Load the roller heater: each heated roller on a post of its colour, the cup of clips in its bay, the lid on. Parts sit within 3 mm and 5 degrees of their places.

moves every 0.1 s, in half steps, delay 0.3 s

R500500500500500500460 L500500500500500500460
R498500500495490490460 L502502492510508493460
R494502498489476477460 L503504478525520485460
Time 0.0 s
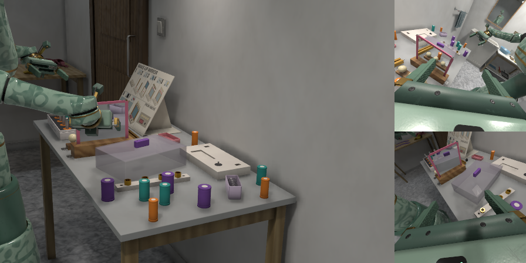C516 R431603602500547588600498501110e364551543 L364586710567527430434479428110e267549715

R490502497482456457500 L506510462543536474487
R488504493475436441500 L507516452558552461500
R489506485472424433500 L505518450566562453500e538514498
R493506480473420435500 L502520456566566451500e536514496
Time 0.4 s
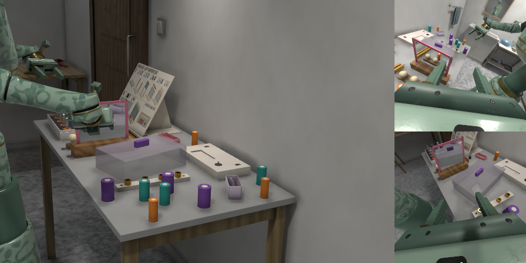C516 R430604602496552585598487513061e365551543 L364587707562531427425493434061e268549715

R497504474473418439500 L498520466564568451500e534510500
R500502470475416441500 L499520474562570451500e532508500
R506498466475414443500 L499520482560572451500e532506500
R510496463473412447500 L499520490556574451500e530506502
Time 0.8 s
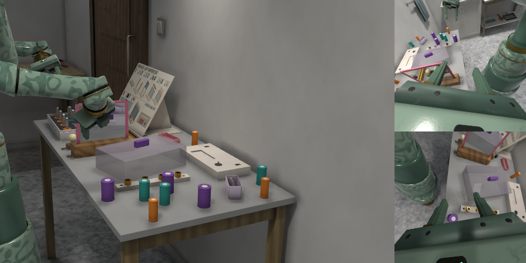C516 R428605599483573566559454566061e369549540 L365591697540550423412544483061e275552715

R514494459473408451500 L500516496554578451500e528506503
R518490457472406455500 L502514502554580453500e526504503
R522484457470404460500 L505512510554580455500e526502505
R526478457468404464500 L507510516552582459500e524500505
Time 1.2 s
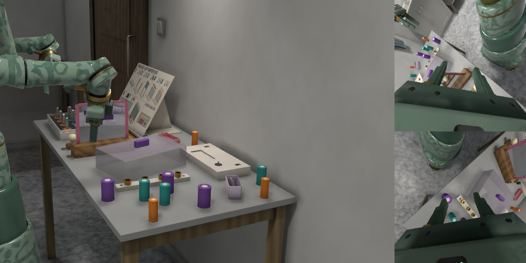C516 R430605591484591538487460591061e374546538 L365596694521570432443565550061e282553715

R530472458466404466500 L511506521550584461500e524500507
R532468460464404470500 L515500525550584465500e522498509
R534462462461404474500 L516496529552586467500e521496513
R536456464457404478500 L520492533553588471500e517494517
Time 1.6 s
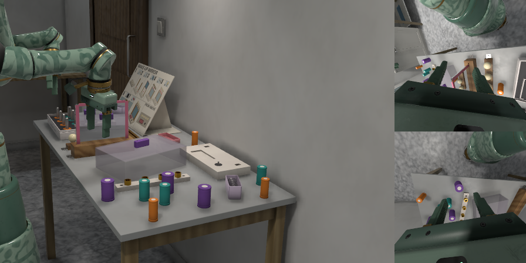C516 R435601582497600508421493562061e378542534 L366598696511588454506545589061e288554716

R536450468453404480500 L522486537553588475500e519490521
R537446472449408483500 L526480537553586479500
R537438476445410485500 L528472537555588481500
R535434480441412487500 L530466536557588485500
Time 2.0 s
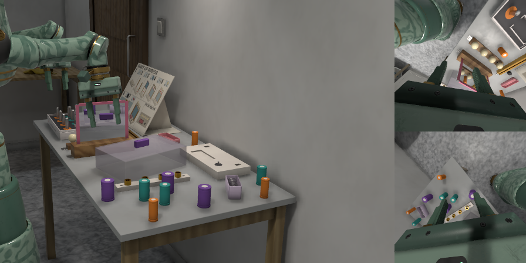C516 R443592574521596483402520492061e383535529 L370597703512598483569504573061e292553719

R527438487447426489500 L532460536561584489500
R520450493458444492500 L534452534564584493500
R512468497474466495500 L536444532566582497500
R506488500490488499500 L536440528568578500500
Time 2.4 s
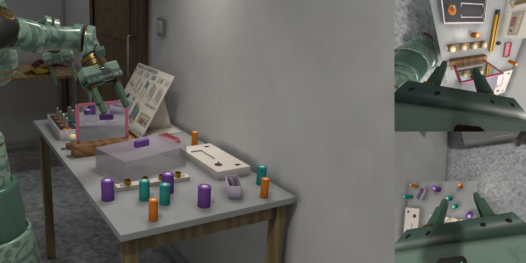C516 R450579569549581468433512427061e390524523 L377591711523596514596475511061e296549726

L529444523562566503500
L521452517550550501500
L513468509532530500500
R498500500500500500500
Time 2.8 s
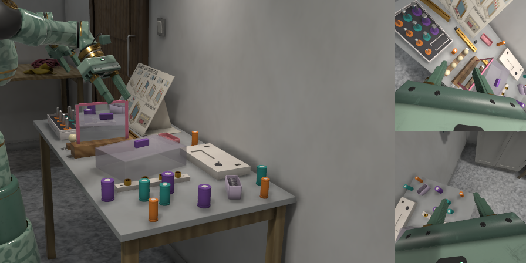C516 R452573569558574466450500414061e393519521 L385579718540582540582487444061e302543734

L500498500502502500500
L500500500
hold
B502496496
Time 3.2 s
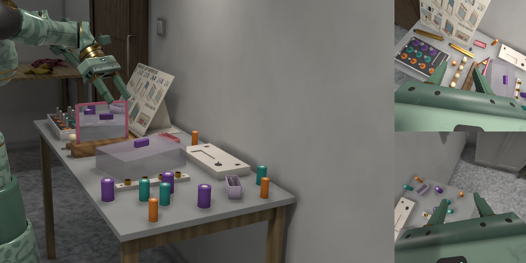C516 R452573569558574466450500414061e393519521 L387573720548574547570500429061e304540738

B505485484
B510471469
B514459456
B516450447
R504502494 B517447444
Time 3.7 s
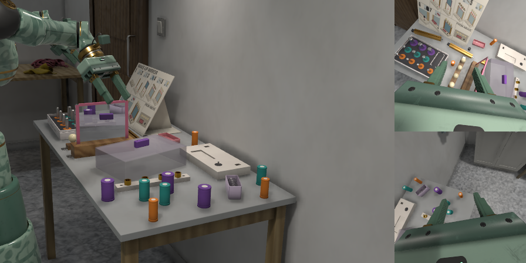C516 R452573565557574465448500415061e393519518 L390573718549574546569499427061e308539737

B517449446
B515456453
B511465463
B507479477
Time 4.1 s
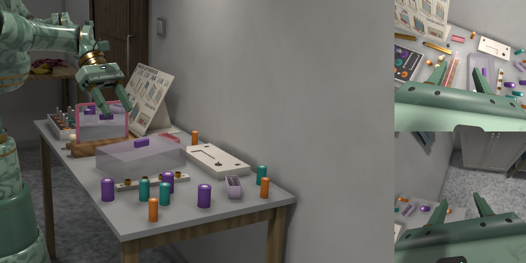C516 R458574531551574457436500423061e391519494 L419573690555574538557500418061e339539723

L496500504500500500500
hold
hold
hold
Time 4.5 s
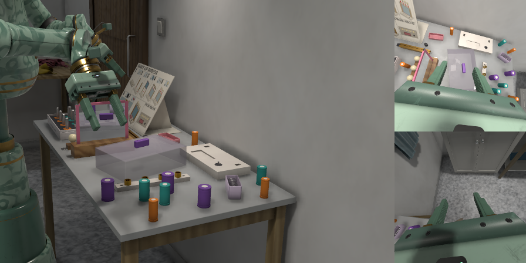C516 R458574504546575452428500431061e387519476 L437573667559574532548500412061e361540709

hold
hold
hold
hold
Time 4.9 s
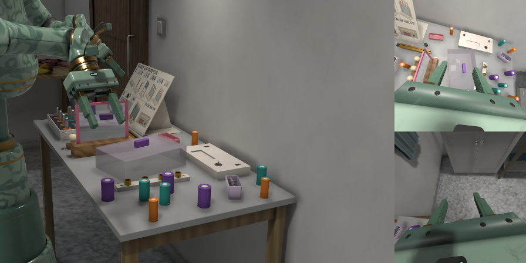C516 R457573506546574451428500431061e387519476 L436573669559574532548500412061e361539709

R498500502
R500510498e502506500 L500508498e498512498
R500522498e504514498 L500520498e496528496
R500532500e506526498 L500534500e496542496
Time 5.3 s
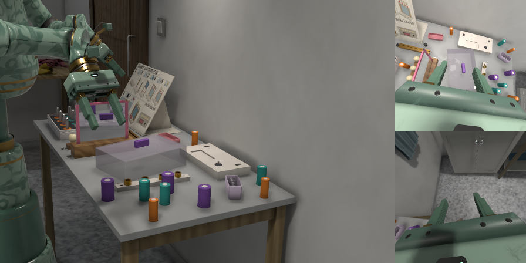C516 R457573506546574452428500431061e387519476 L436573669559574532548500412061e362540709

R500540502e506534498 L500542502e496548496
R500550500e506540500 L500552502e494550496
R500552498e504540500 L500552500e496548496
R500548498e504540500 L498548498e498548498
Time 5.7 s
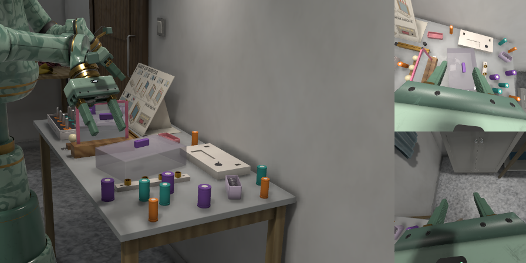C516 R457578505546574452428500431061e388522476 L436578668559574532548500412061e361544709

R500540500e506536498 L500540498e498546498
R498540502e506536498 L500540500e498546498
R498538502e506534498 L500538500e498546498
R500538500e506534498 L500540500e500546498
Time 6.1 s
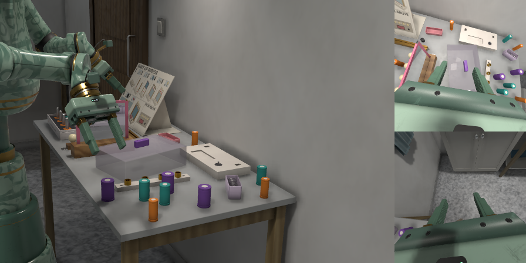C516 R457589505546574452428500431061e389531476 L436589668559574532548500412061e360555708

R500542498e506536498 L500542500e500546498
R500542500e506536498 L500542500e498546498
R500540500e506536500 L498540500e498546498
R500538500e506534498 L498538500e500546498
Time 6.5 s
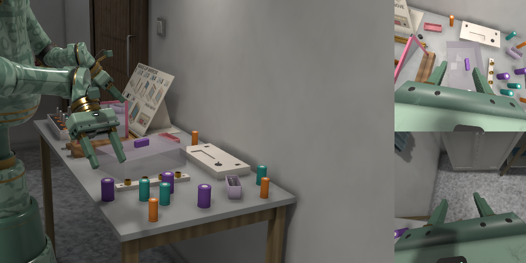C516 R457597505546574452428500431061e390538475 L436598668559574532548500412061e360565708

R500538500e508534498 L500538500e500548498
R500542500e508534498 L500542500e498550496
R500540500e508532498 L500540500e498548496
R498536500e508530498 L500536500e498548496
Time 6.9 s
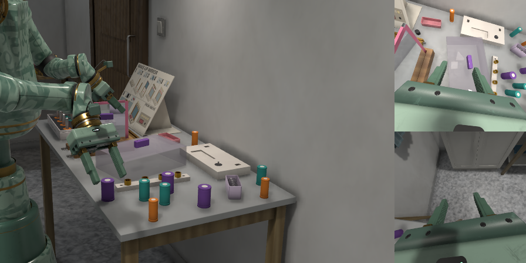C516 R457606505546574452428500431061e391546475 L436607668559574532548500412061e359575707

R498530500e510526495 L500530500e498550496
R500520500e512516495 L500520500e498542494
Le496522494
hold
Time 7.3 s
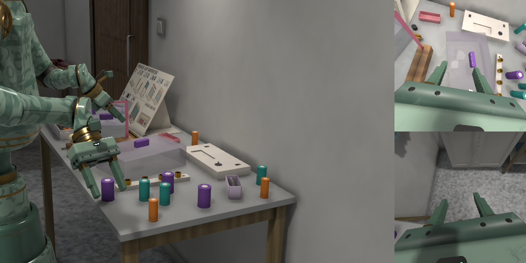C516 R457615505546574452428500431061e393553474 L436615668559574532548500412061e359586706

hold
hold
hold
R515504519500494500512
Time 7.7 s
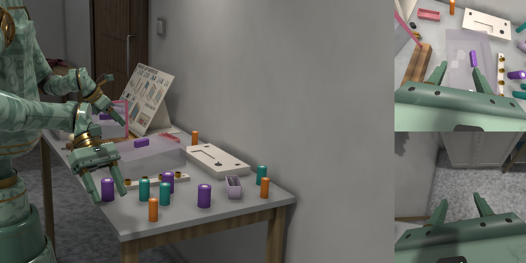C516 R457618505546574452428500431061e394554474 L436618669559574532548500412061e359591705

R530506542502486502500
R547510566502476502500
R560512581502468502500
R565514589502466502500
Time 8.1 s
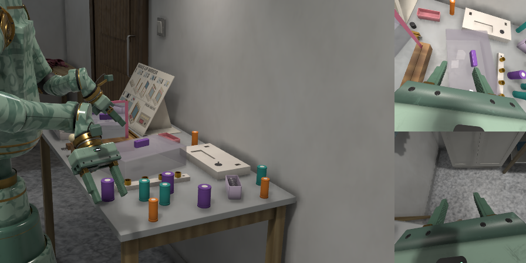C516 R458618507547574452429500430061e394557475 L436618668559574532548500412061e359591705

R565512591502464504500
R563512589504462504500
R563512587504462504500
R561512585502462504500
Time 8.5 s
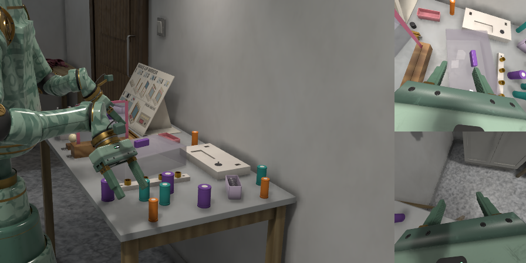C516 R470620523554576464445500417073e399569483 L436618668559574532548500412061e359591705

R559512585502464502500
R558512583502464502500
R558512583502462504500
R559512585502462504500
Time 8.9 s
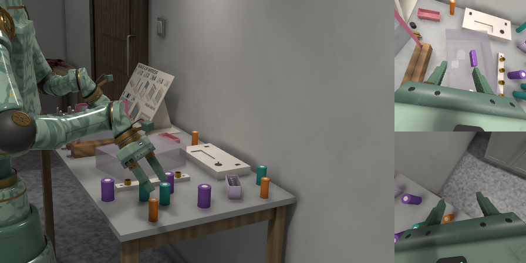C516 R484623542559578480469499405073e409576494 L436618668559574532548500412061e359591705

R559514585502462504500
R561516587502462504500
R559518587502464504500
R554520583502468504500
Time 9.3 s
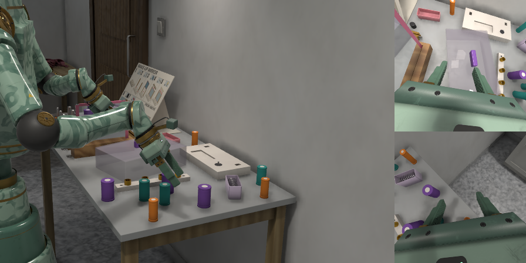C516 R496625560560580497496499400073e418578504 L436618668559574532548500412061e359591705

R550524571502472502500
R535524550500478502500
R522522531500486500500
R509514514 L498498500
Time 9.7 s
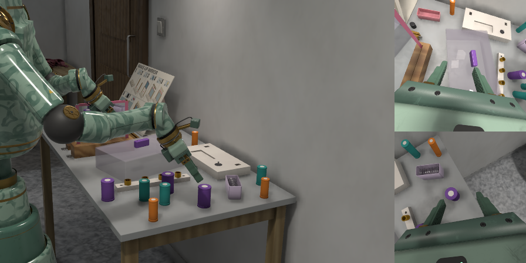C516 R509629579556582513522500402073e429577519 L436618668559574532548500412061e359591705

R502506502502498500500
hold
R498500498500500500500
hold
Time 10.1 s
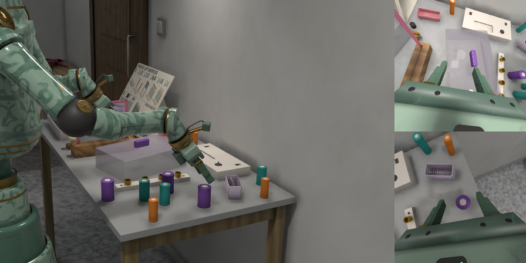C516 R514634587554582519533500406073e432576527 L436618669559574532548500412061e359591705

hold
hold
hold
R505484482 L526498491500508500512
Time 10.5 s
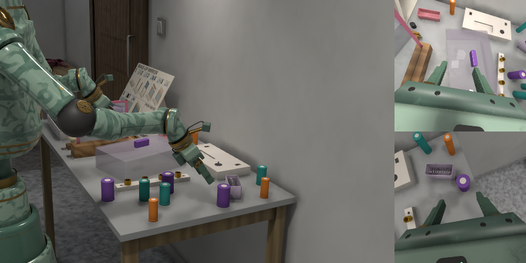C516 R514634587554582519533500406073e432576527 L436618669559574532548500412061e358591705

R508468462502500498500 L553496479500516500500
R515452439502500496500 L580496466500526500500
R516444427502500494500 L594496453500532500500
R516440427502500494500 L597500443500536502500
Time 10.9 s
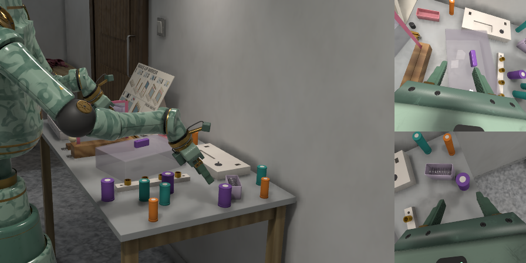C516 R515633586554582519533500406073e432576526 L438618668559574531546500411069e360591705

R514444431504500494500 L595504433498538502500
R511456447 L586510423498538502500
R508470466502500498500 L578516418498538504500
R505484482500500498500 L567522410498536504500
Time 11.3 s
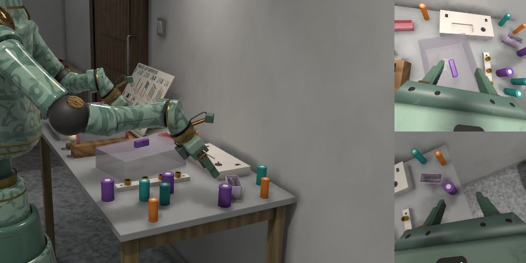C516 R518622571557579520533500406073e431570513 L457618659564575518526501403073e375587703

L559528403500534504500
L547532399500532506500
L535534398500530506500
L527536400500526506500
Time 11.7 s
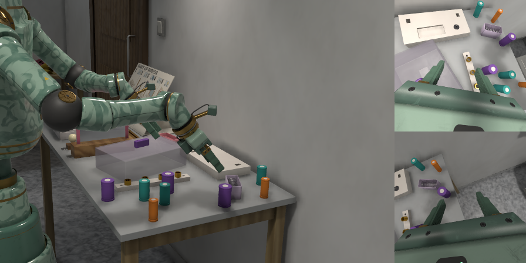C516 R520615563559578521533500406073e430567506 L474621642563577500499500400073e391582695

L519534409500522506500
L510528429500516504500
L505520452500512502500
L503510476
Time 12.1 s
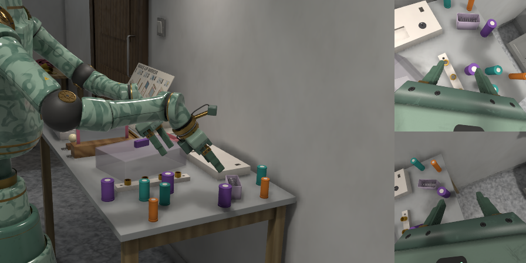C516 R520615563559578521533500406073e430567506 L483629620558580487478501402073e402579679

L500502492
hold
hold
L500518498
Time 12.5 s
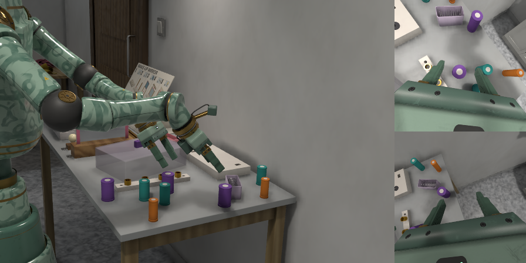C516 R520615563559578521533500406073e430567506 L485634609555582482469500405073e405577670

L502540494
L502554494
L502558498
L500548500
L498534500500500500476
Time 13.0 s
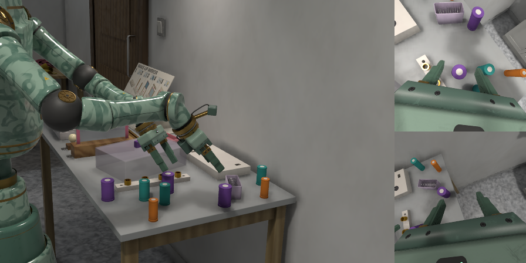C516 R520615563559578521533500406073e430567506 L486638608555582482469500405073e405578668

L498518498
L498508500
hold
hold
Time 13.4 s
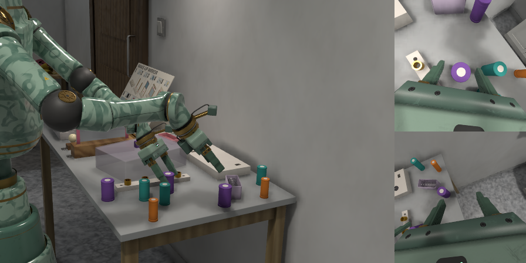C516 R520615563559578521533500406073e430567506 L486648608555582482469500405061e404580663

L500500500500500500487
hold
L500500500500500500493
hold
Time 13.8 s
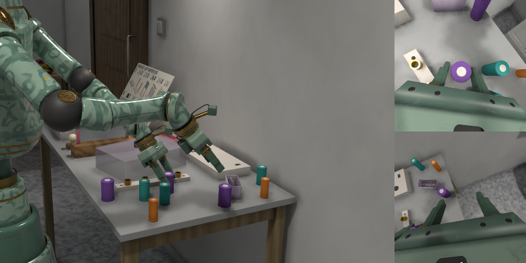C516 R520615563559578521533500406073e430567506 L486649608555582482469500405049e404580662

L500486500
L498462500500500500504
L496432506500496500500
L495410518500488500500
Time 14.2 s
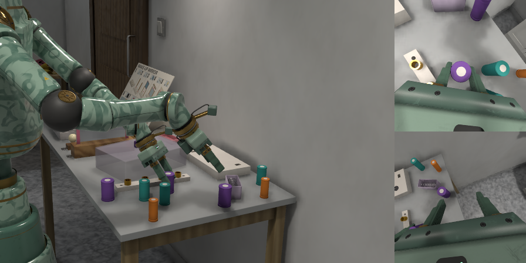C516 R520615563559578521533500406073e430567506 L486649608555582482469500405040e404580662

L492404538500484502500
L487410561500482502500e491500559
L482426579500480500500e481504567
L477444593500478500500
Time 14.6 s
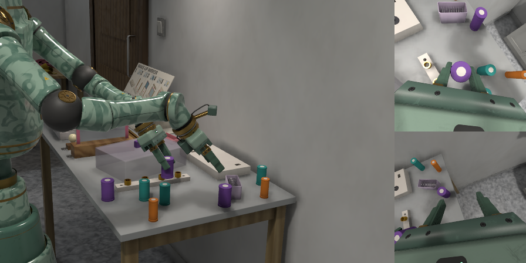C516 R520615563559578521533500406073e430567506 L485634611556582485474500403040e404579669

L475458603500478500500
L474470608500478500500
L474480610500478502500
L474488610500478502500
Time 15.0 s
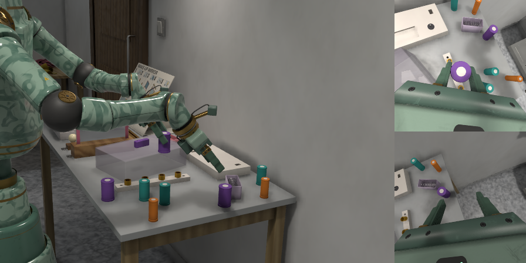C516 R520615563559578521533500406073e430567506 L481619628557582493489500401040e401579683

L474492614500476500500
L474492614500476500500
L472492612500478502500
L472492610502476502500e453488553
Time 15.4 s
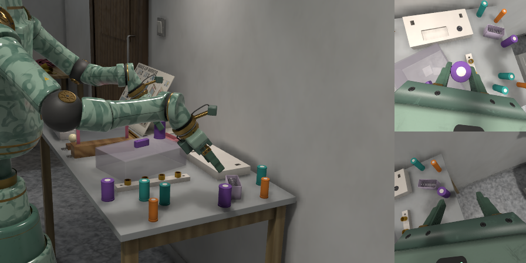C516 R520615563559578521533500406073e430567506 L475615651557582502505499400040e393578698

L474492610502476500500e450488549
L472492610500476500500
L470492610500476500500
L468494608500478500500
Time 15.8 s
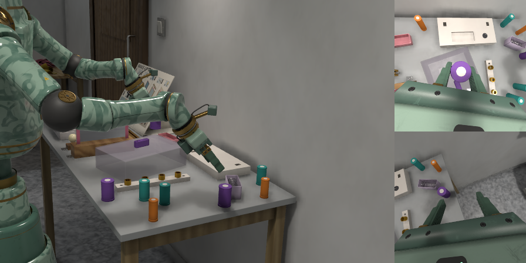C516 R520615563559578521533500406073e430567506 L469614675556582512522500402040e383575712

L463494606500478500500
L457496604500476502500
L451496603500476502500
L447498599502478500500
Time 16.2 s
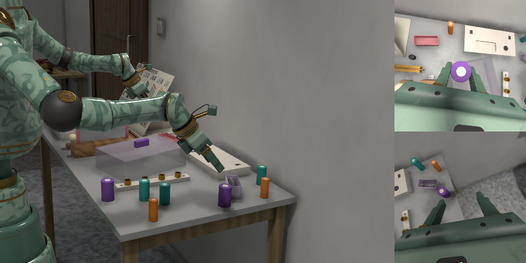C516 R520615563559578521533500406073e430567506 L462612699553582521538499408040e372570722

L441498595502478500500
L433500594500476500500
L426502588500476502500
L424504584500478502500
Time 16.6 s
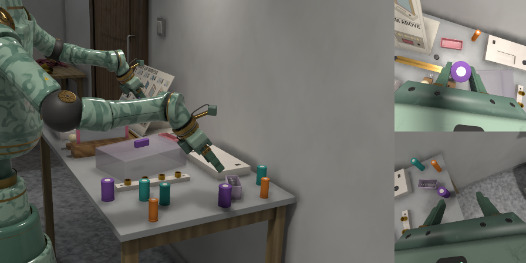C516 R520615563559578521533500406073e430567506 L451612721549582531554500416040e360562731

L420506580500478500500
L414506577500478500500
L412506571500480502500
L407508569500480502500
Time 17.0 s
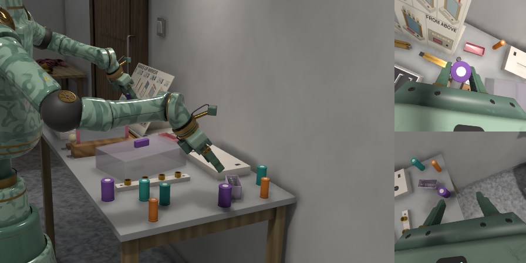C516 R520615563559578521533500406073e430567506 L436612740543582538567500426040e346551737

L407510567500480500500
L407510565500480500500
L407512565500480502500
L407516567500480502500
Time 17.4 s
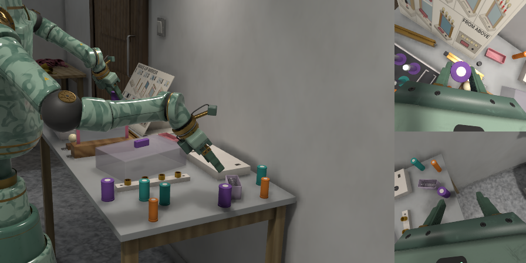C516 R520615563559578521533500406073e430567506 L416614755536582545578500437040e335535739

L413522563500482502500
L419526556500484500500
L434530545500486500500
L457530528500490500500
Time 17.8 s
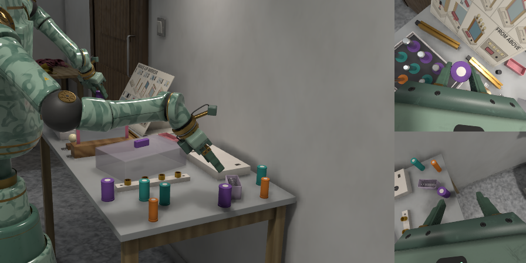C516 R520615563559578521533500406073e430567506 L397617769530582549586500449040e330521739

L479524513500494502500
L492510504
L498502500
hold
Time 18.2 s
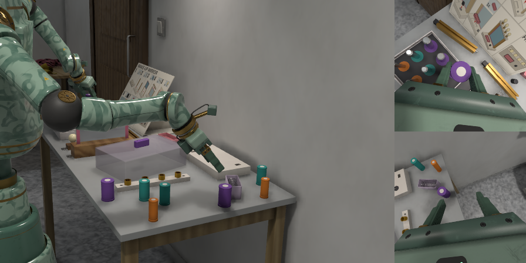C516 R520615563559578521533500406073e430567506 L385623777525582551590500456040e329519738

hold
L498506500
L494512500
L494516500
L498520500
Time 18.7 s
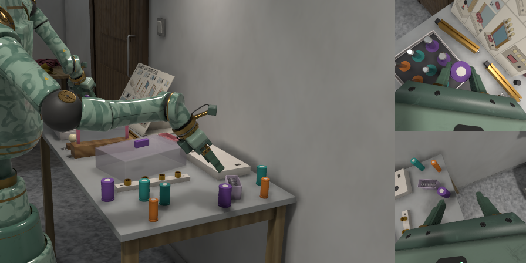C516 R520615563559578521533500406073e430567506 L385624778524582552590501457040e330521738

L500528500
L500534498
L500538500
L500540500
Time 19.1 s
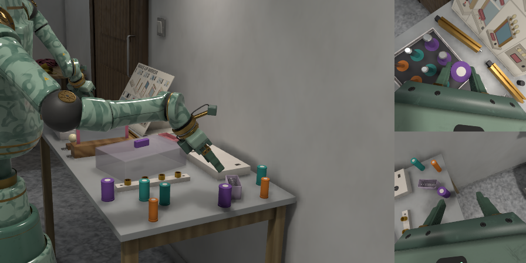C516 R520615563559578521533500406073e430567506 L384628778524582552590500457040e330523739

L500534498
L500522500
L498510500
L498504500500500500510
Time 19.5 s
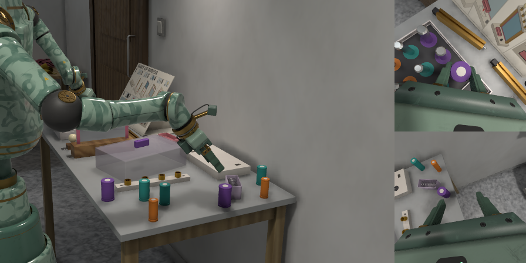C516 R520615563559578521533500406073e430567506 L384637778524582552590501457040e331531739

L500502500500500500507
hold
hold
L498494500
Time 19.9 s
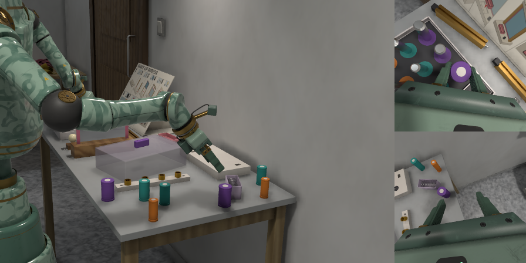C516 R520615563559578521533500406073e430567506 L384639778524582552590500457050e331534739

L498472500
L500446498
L506418494498502500500
L513404487498504500526
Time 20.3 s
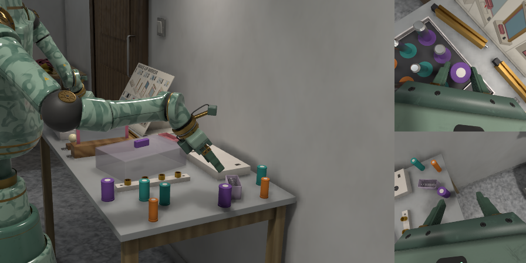C516 R520615563559578521533500406073e430567506 L384639778524582552590500457047e331534739

L533406472498504500500
L554420457498506502500
L569438442496508502500
L579454436496508502500
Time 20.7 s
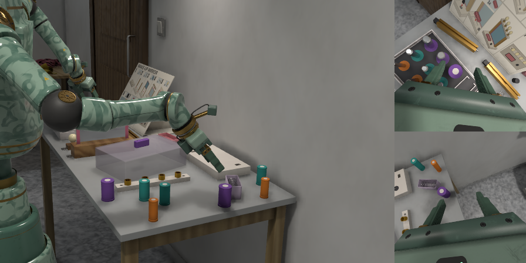C516 R520615563559578521533500406073e430567506 L386621776525582551589500455073e330520738

L583468434498508500500
L586478429498510500500
L586484427498510500500
L588488427498510500500
